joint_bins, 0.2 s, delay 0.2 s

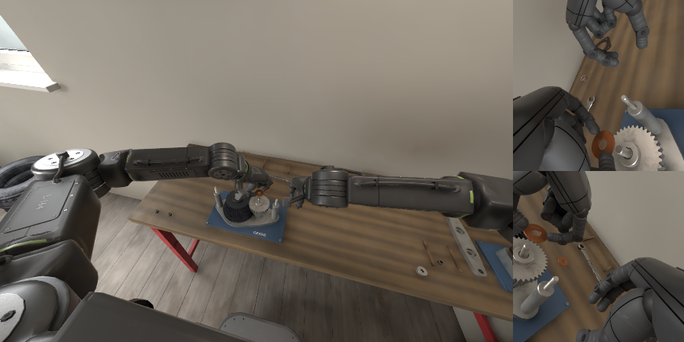R joints 90 33 -102 123 46 -70 81, 462 -25 976, 0 0 -100, 95 33 0, 27, tips 13 19 105, 20 59 106, 5 59 106, -8 34 55, -18 33 50. L joints 74 51 -86 120 60 -54 29, 471 91 961, 0 1 -100, -70 71 0, 13, tips 15 -21 91, 14 -55 92, 5 -37 56, -8 -35 50, -18 -34 45. Torso joints 755. Base. Camera 132 18 1426, 67 16 -72, 23 -97 0

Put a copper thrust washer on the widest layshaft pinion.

125 155 122 135 120 134 125 28 128 131 127 128 125 127 128 126 127 128 128 127 128 128 127 127 128 128 127 127 129 128 0 128 128 128 128 128 128 128 128 128 128 128 128 128 128 128 129 128 128 128
